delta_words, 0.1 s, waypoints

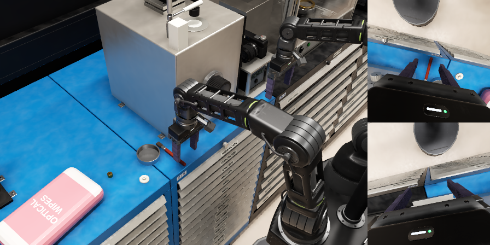R 356 929 1120, 0 100 0, -72 0 -70, 110. L -5 932 803, -4 100 5, -72 0 -70, 65. Camera 996, -1 70 71, 100 1 0

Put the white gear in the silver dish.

R right 0 L left 61 down 2 near 32 tipaway 1 tipleft 1 close 35
